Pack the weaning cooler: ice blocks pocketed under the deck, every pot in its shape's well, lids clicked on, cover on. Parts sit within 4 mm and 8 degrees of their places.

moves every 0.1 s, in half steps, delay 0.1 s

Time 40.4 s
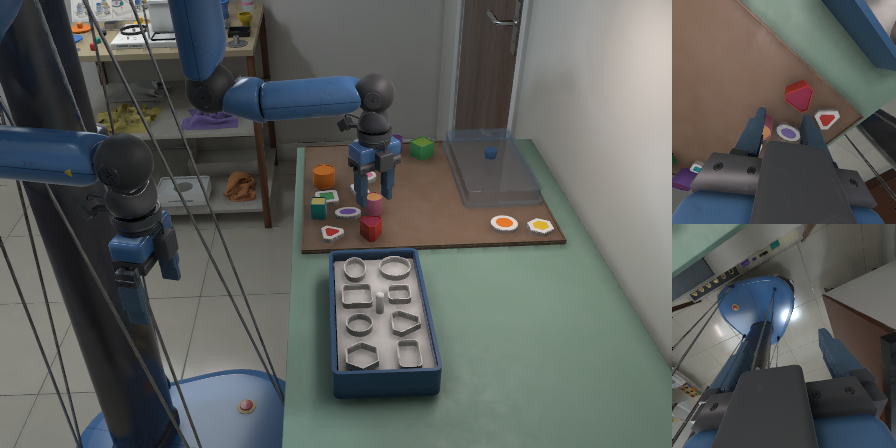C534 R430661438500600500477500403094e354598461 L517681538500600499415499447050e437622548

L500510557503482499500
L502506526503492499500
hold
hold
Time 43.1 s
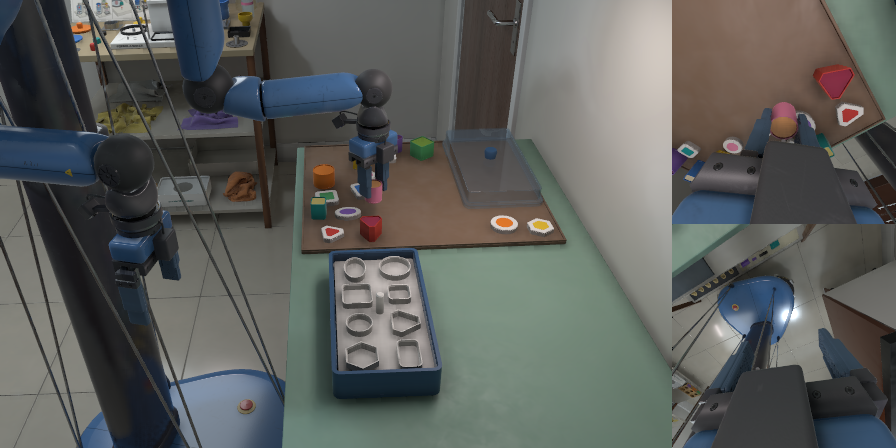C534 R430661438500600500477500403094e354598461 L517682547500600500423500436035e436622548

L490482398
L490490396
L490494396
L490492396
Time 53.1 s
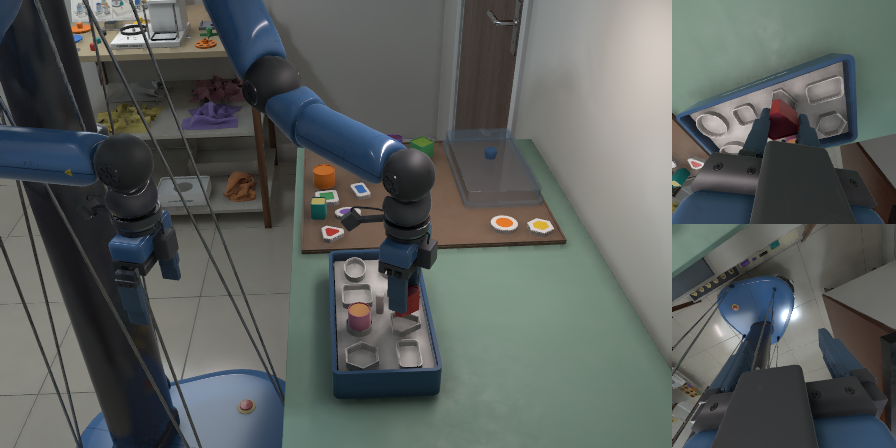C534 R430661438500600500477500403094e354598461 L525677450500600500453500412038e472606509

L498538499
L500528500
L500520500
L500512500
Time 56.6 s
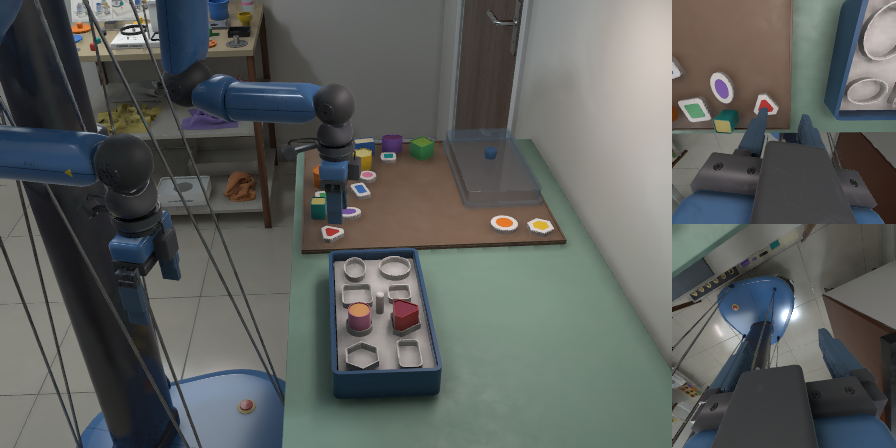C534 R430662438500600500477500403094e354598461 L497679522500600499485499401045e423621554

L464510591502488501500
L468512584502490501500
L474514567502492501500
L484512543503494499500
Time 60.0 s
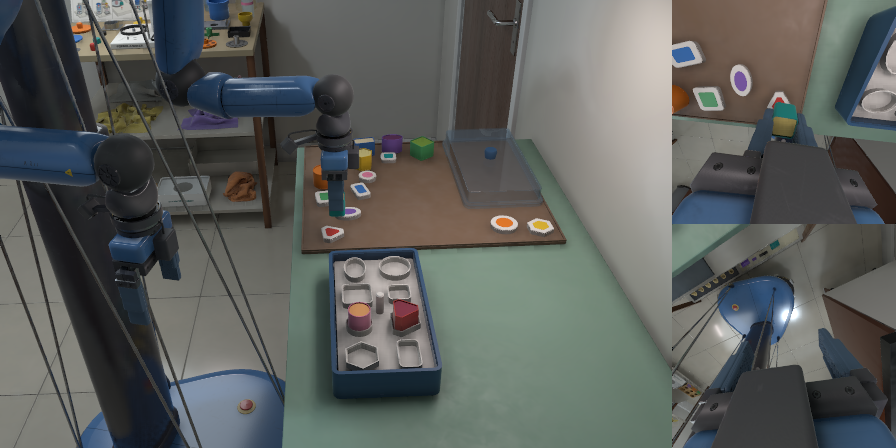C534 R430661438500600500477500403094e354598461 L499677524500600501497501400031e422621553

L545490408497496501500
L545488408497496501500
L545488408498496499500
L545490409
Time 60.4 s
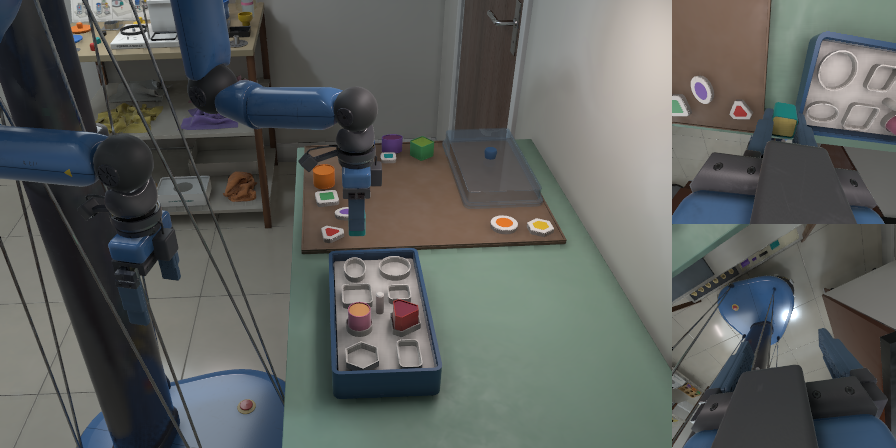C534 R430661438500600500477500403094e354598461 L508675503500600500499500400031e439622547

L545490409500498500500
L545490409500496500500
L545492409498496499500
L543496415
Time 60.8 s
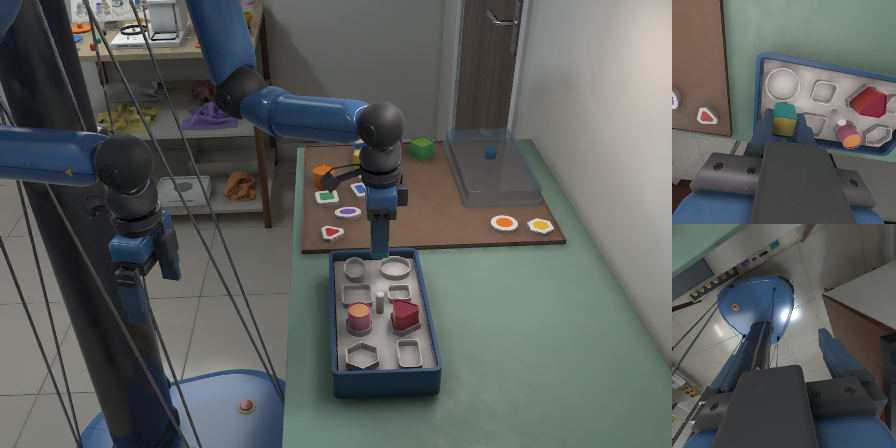C534 R430661438500600500477500403094e354598461 L518673483500600501502501400031e454620535

L533508433498498499500
L522518453
L512514477
hold
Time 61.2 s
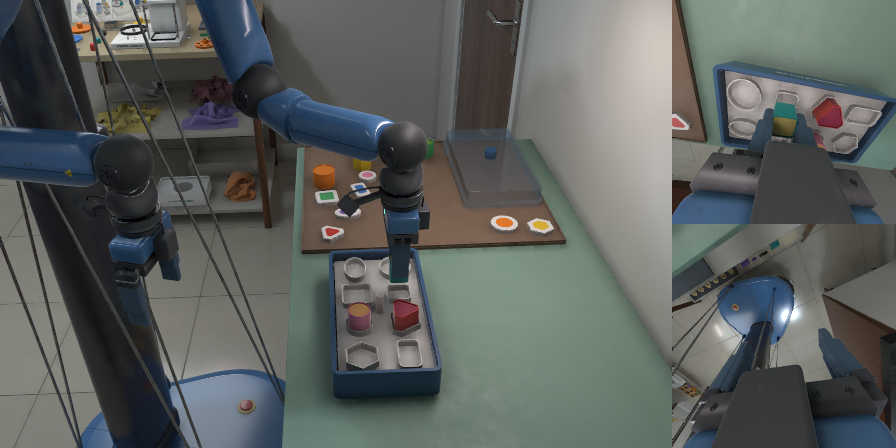C534 R430662437500600500477500403094e354598461 L524675470500600500503500400031e465615524

L499500502
hold
hold
hold
hold
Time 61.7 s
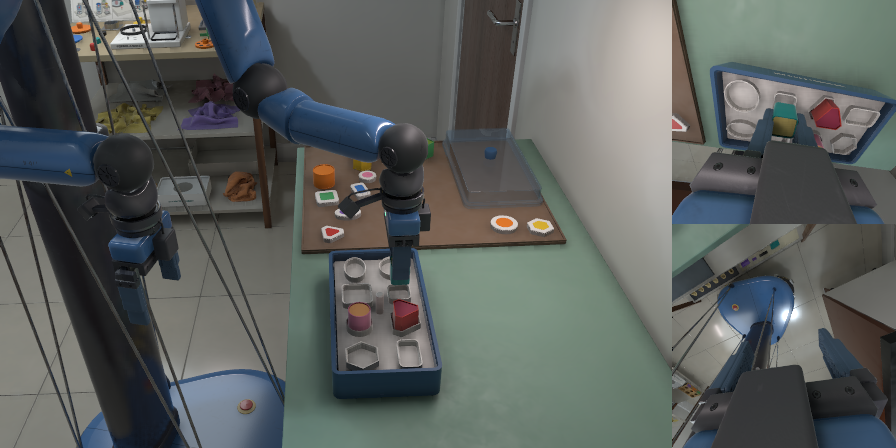C534 R430661438500600500477500403094e354598461 L525675470500600500503500400031e465614523

L500502500
hold
hold
hold
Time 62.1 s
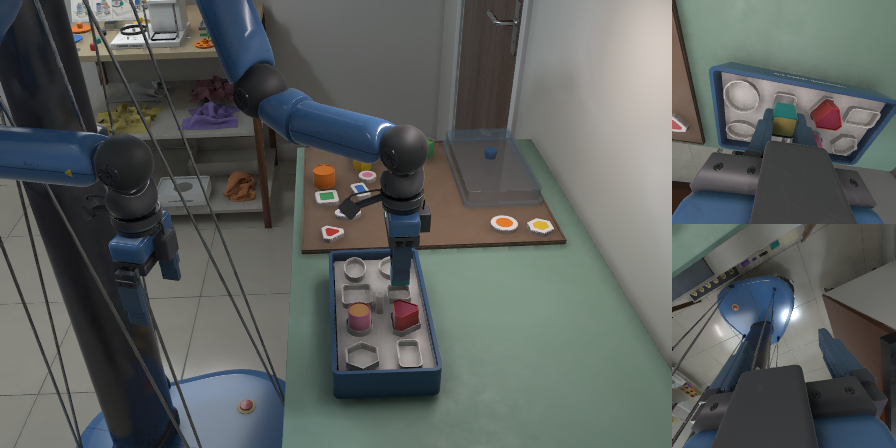C534 R430662438500600500477500403094e354598461 L525676470500600500503500400031e465614523

L500518500
L498538499
L498538499
L500528500
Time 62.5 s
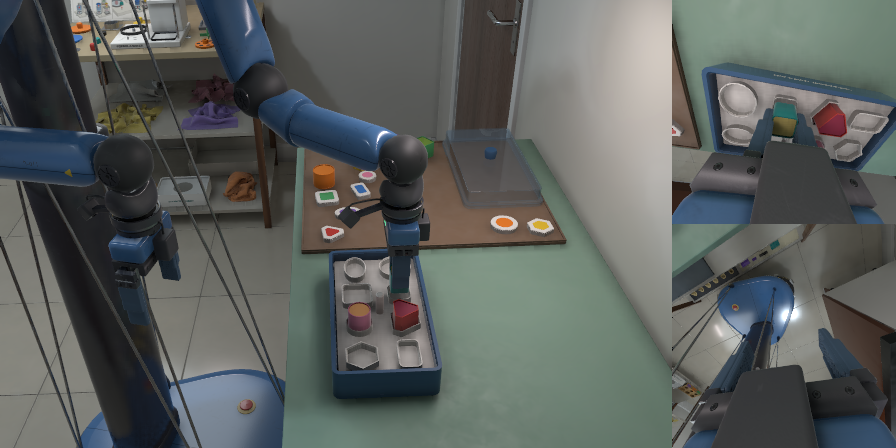C534 R430662438500600500477500403094e354598461 L524681470500600500503500400031e465614523

L500520500
L500512500
L500506500
hold
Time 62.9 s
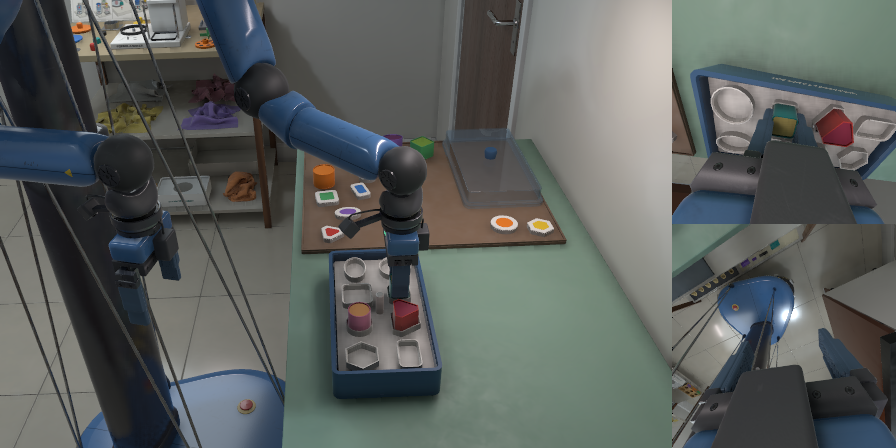C534 R430661438500600500477500403094e354598461 L525685470500600500503500400031e466614523

hold
L500502500500500500510
hold
hold
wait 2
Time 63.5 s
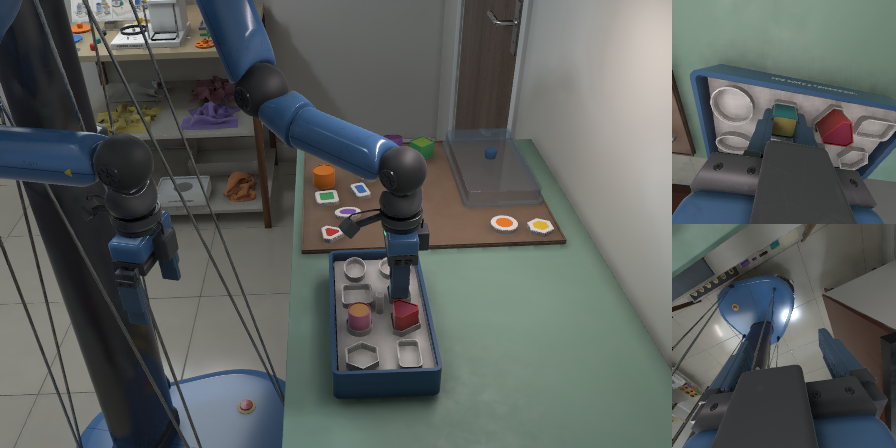C534 R430662438500600500477500403094e354598461 L525685470500600500503500400039e466614523

hold
L500482500
L500454500
L498444520500498500515
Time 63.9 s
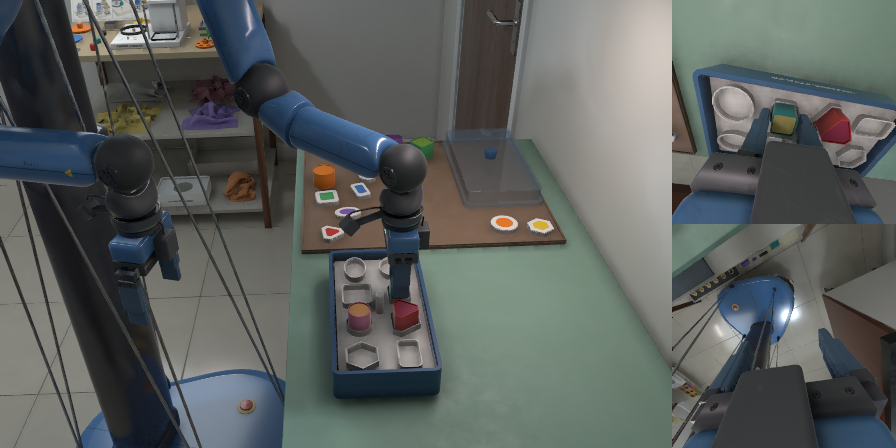C534 R430662438500600500477500403094e354598461 L525682469500600500503500400041e466614523

L494456555502494501500
L491476584502492501500
L491494598500492500500
L491504604500492500500
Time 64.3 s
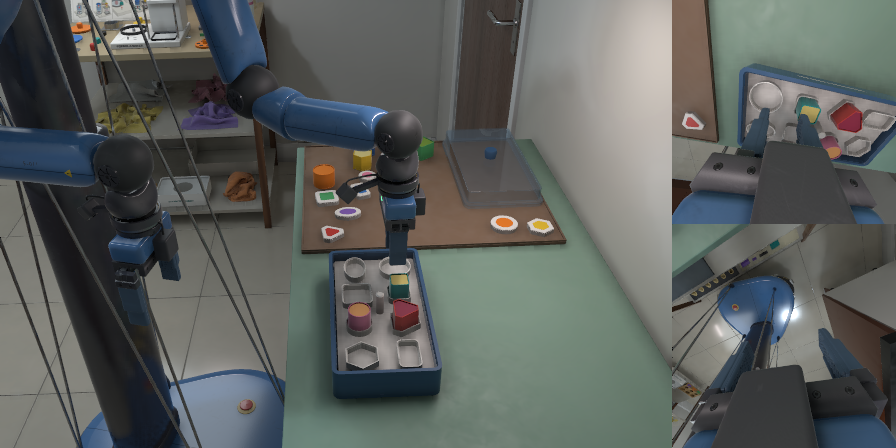C534 R430662438500600500477500403094e354598461 L523674482500600500507500400045e461617529

L488508606502492501500
L488508606502492501500
L491508604500492500500
L491508604500492500500
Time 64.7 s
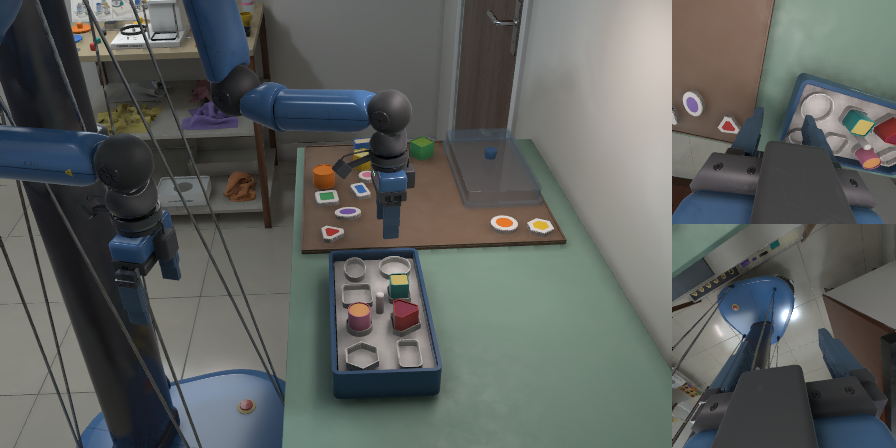C534 R430661438500600500477500403094e354598461 L521676506500600500513500401056e451621541

L490508606502492501500
L490508606502492501500
L490508606502492501500
L491508604502492501500
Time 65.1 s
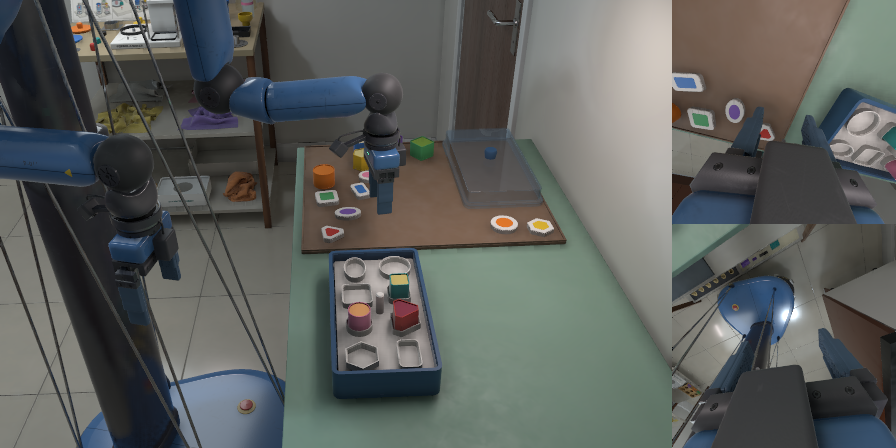C534 R430661438500600500477500403094e354598461 L519677529500600499519499402056e442622547

L489508604503492499500
L491508604503492499500
L491508604502492501500
L490506606502492501500
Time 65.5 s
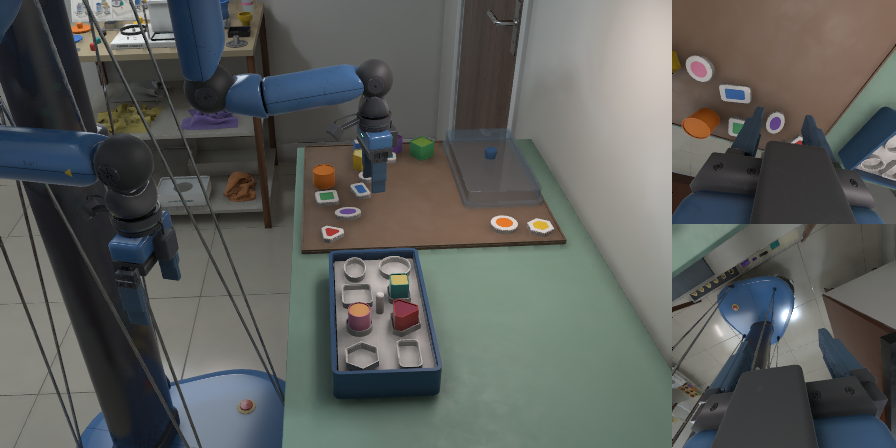C534 R430662438500600500477500403094e354598461 L517679552500600500525500403056e437622548

L490508606502492501500
L493508605502492501500
L492508607503492499500
L490508606503492499500
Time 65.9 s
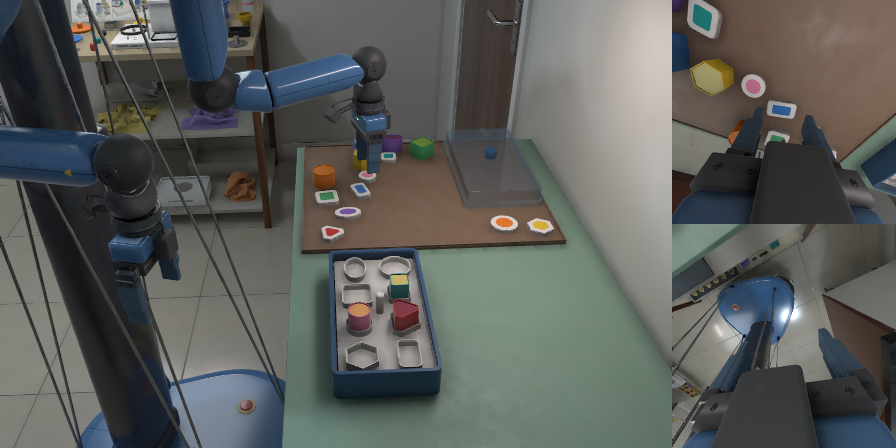C534 R430661438500600500477500403094e354598461 L515681575500600499531500405056e439622548

L492506607502492501500
L493506597502492501500
L495508580502494501500
L497508554502496501500
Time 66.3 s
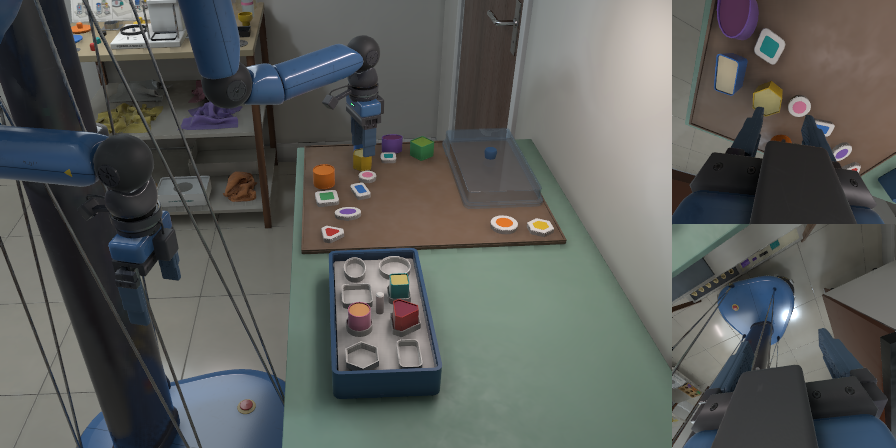C534 R430661438500600500477500403094e354598461 L513682596500600500537500407056e445622552

L498504525
hold
hold
hold
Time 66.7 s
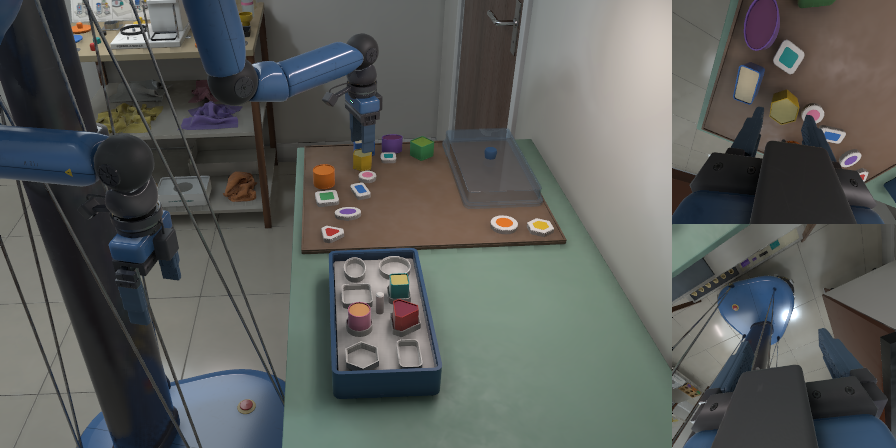C534 R430661438500600500477500403094e354598461 L512683601500600500538500407056e448621555

L502520501
L502540501
L500544500
L500538500
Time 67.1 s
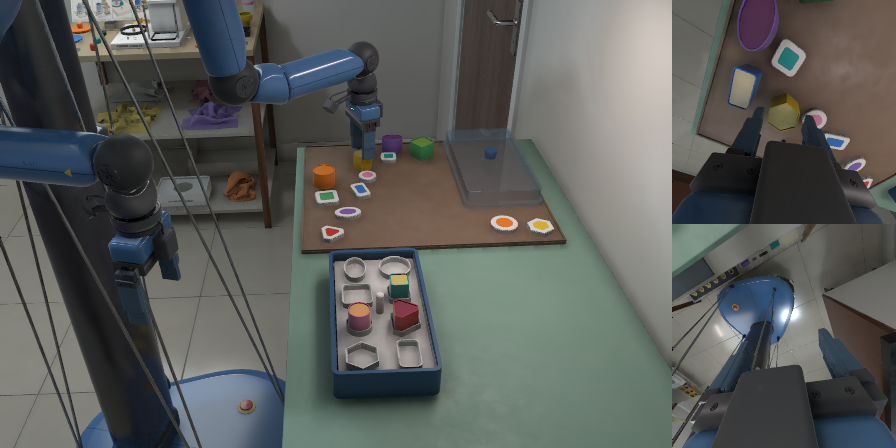C534 R430661438500600500477500403094e354598461 L512689601500600500538500407056e448621555

L500522500
hold
hold
L500500500500500500475
L500500500
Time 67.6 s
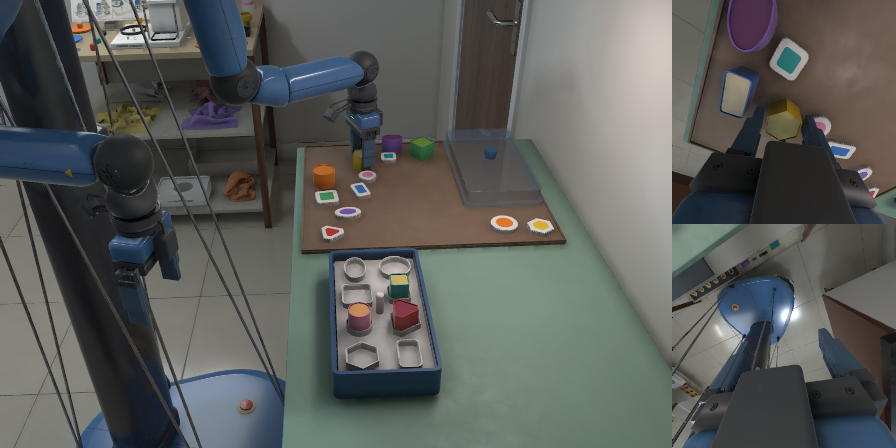C534 R430661438500600500477500403094e354598461 L512693601500600500538501407056e448621555

hold
hold
hold
hold
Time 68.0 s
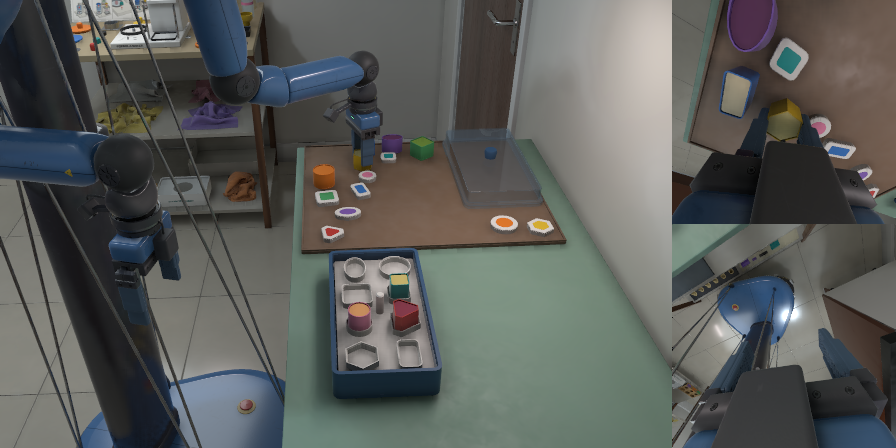C534 R430661438500600500477500403094e354598461 L512693601500600500538500407042e449621555

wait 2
L500480500
L499458497500502500500
L500444481500506500500
L499438460500510500500
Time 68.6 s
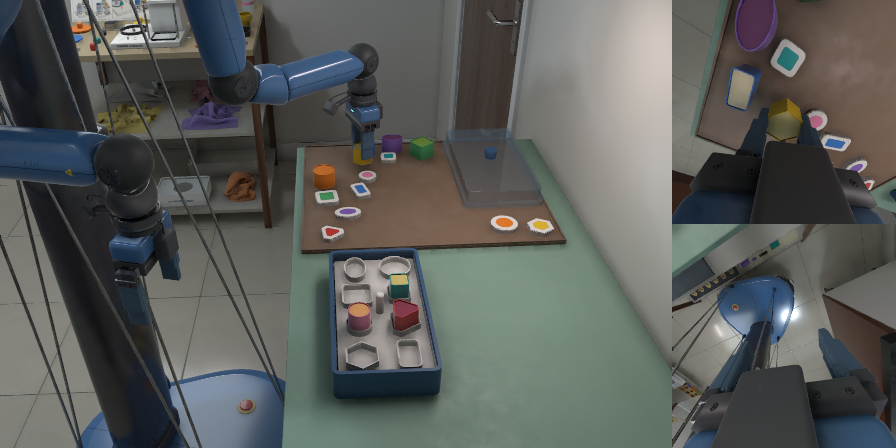C534 R430661438500600500477500403094e354598461 L512687601500600501537501407042e448621555

L498448430500514500500
L498468405498516499500
L498484392498516499500
L497492387497516501500
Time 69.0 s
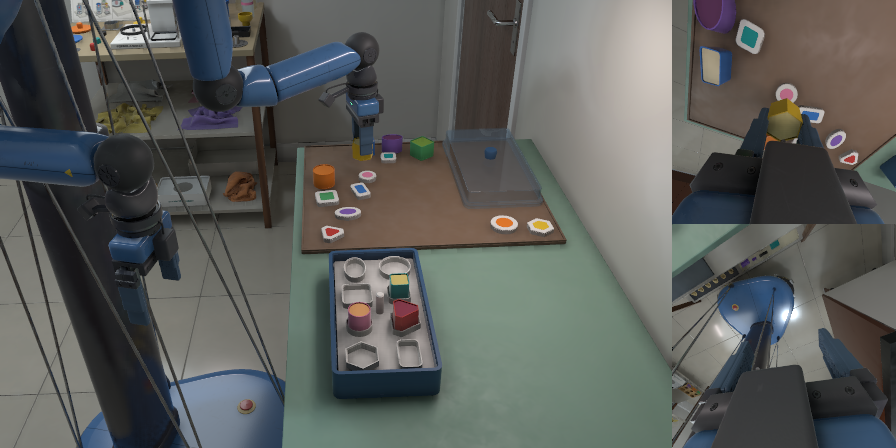C534 R430662438500600500477500403094e354598461 L512677584500600501526501404042e441622549

L497496387497516501500
L497498387498516499500
L497498387498516499500
L497496387498514499500
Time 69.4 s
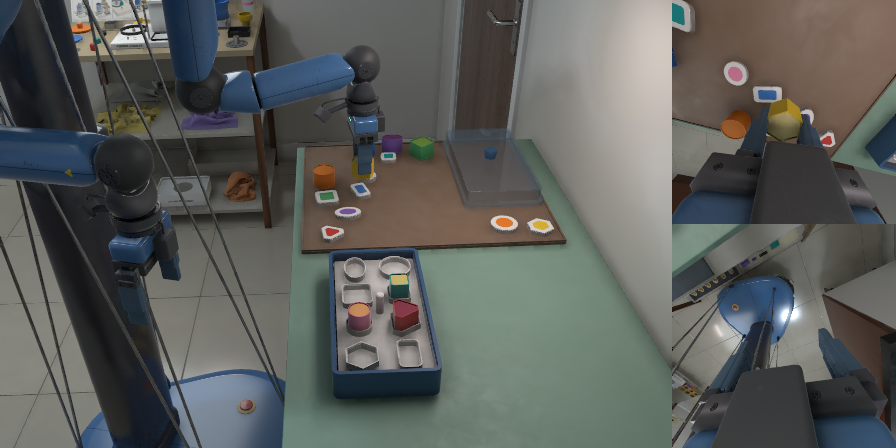C534 R430661438500600500477500403094e354598461 L511676559500600501514501401042e433622547

L497496387498516499500
L497496387497516501500
L497496387497516501500
L497496387498516499500
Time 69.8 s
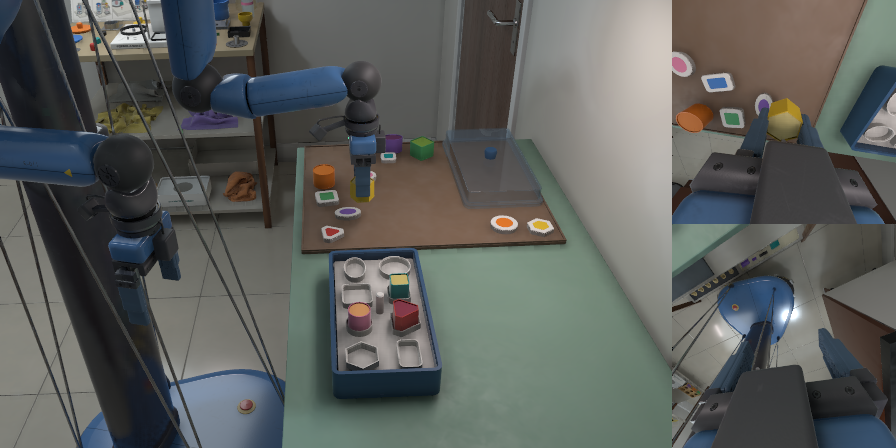C534 R430661438500600500477500403094e354598461 L510675535500600501503501400042e432622549

L497496387498516499500
L497496387497516501500
L500496386497516501500
L500496386500516500500
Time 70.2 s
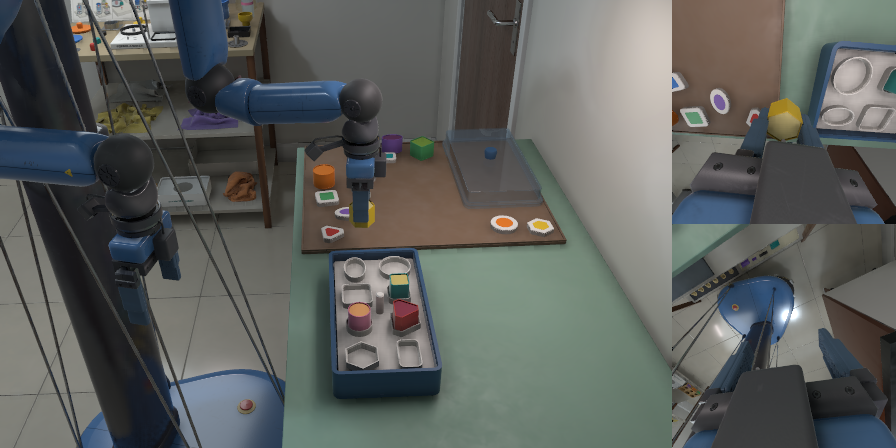C534 R430661438500600500477500403094e354598461 L510674511500600501490501400042e438622548

L498496386500516500500
L498496386497516501500
L497494387497514501500
L497494387498514499500
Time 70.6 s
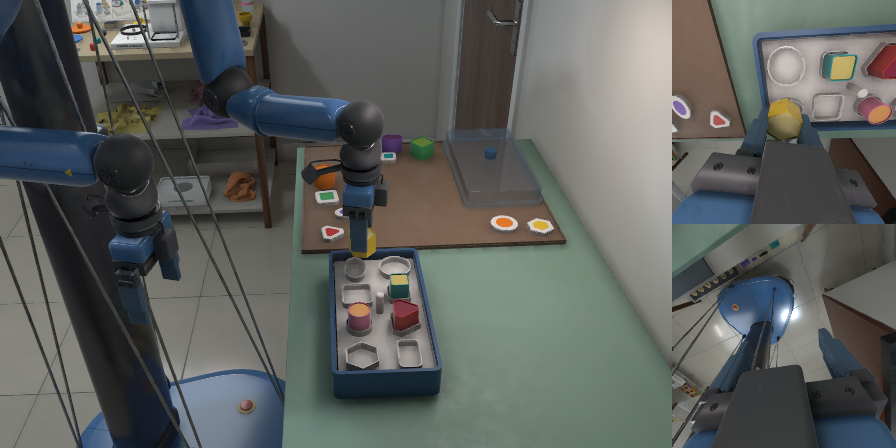C534 R430661438500600500477500403094e354598461 L509674486500600501478501402042e448621540

L498496386498516499500
L500494386498516499500
L498494386500516500500
L497494387499516502500
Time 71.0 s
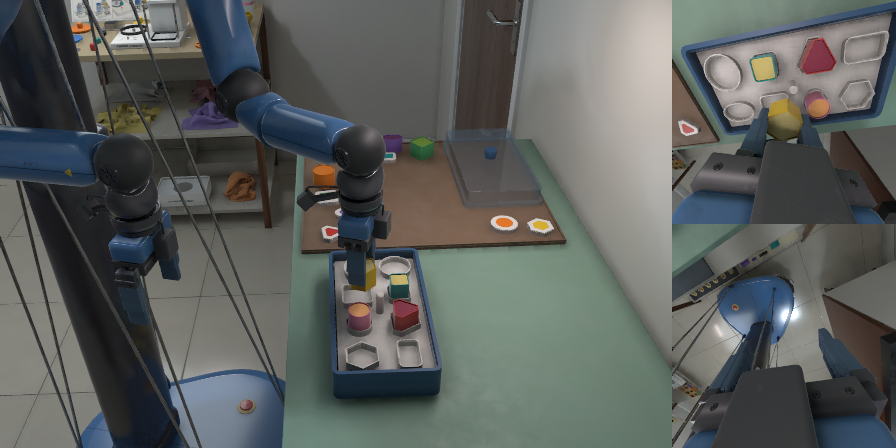C534 R430661438500600500477500403094e354598461 L508673462500600501467501405042e457617525

L497496387497516501500
L498498392498516499500
L499510413498514499500
L499520439498510499500
